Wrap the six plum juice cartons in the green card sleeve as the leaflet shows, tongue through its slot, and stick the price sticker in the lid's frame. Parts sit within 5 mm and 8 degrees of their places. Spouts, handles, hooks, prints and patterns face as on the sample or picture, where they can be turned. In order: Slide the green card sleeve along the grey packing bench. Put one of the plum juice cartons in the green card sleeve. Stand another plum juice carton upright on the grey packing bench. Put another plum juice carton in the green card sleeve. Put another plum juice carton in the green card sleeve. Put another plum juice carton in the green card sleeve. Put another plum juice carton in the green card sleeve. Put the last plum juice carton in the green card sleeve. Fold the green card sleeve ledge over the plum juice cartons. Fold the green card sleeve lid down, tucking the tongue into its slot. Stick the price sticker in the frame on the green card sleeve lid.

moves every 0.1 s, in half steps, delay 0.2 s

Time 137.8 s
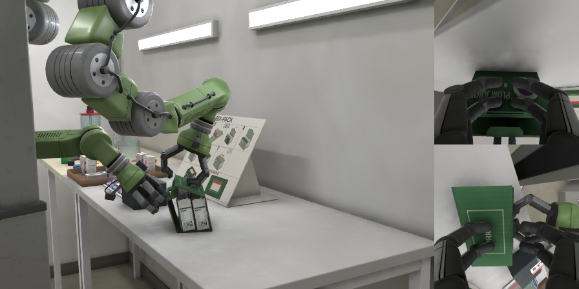C508 R472569577459591497409459493042t519471631i518528630m482528630r482472631e456519514 L462586576569572505493500600012t518514631i518486630m482485631r482514630e342534577

R512504500t499501500 L508496500
R512504500 L508496498
R512502500 L508496498
R512502498 L508498498
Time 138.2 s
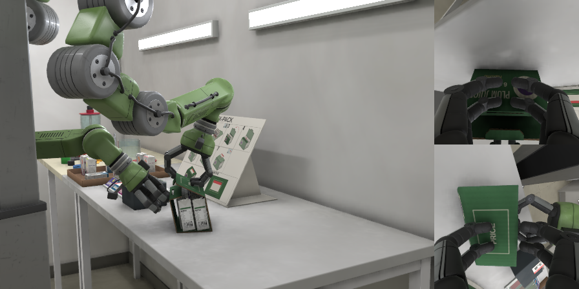C508 R475569577459591497409459493041t518471631i518528630m482528630r482471631e457519515 L464585576569572505493500600012t518514631i518486630m482485631r482514630e343535577

R510504498 L506498499
Rm500500501r500497501
hold
hold
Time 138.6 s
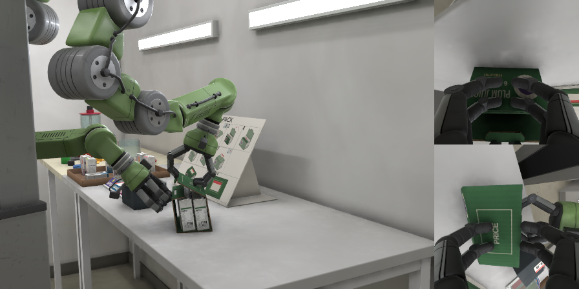C508 R477569577459591497409459494042t518472631i518529630m482529630r482471631e458518516 L465585576569572505493500600012t518514631i518486630m482485630r482514630e345535577

R504500497499500496500t500501500i500499500m500499500r500501500 Lm500500501
R502498498501500494500t500503499i500495499m500495498r500506498
R502498498501498494500t500504499i500494499m500494498r500507498
R502498498501500494500i500495499r500506498 L500500500
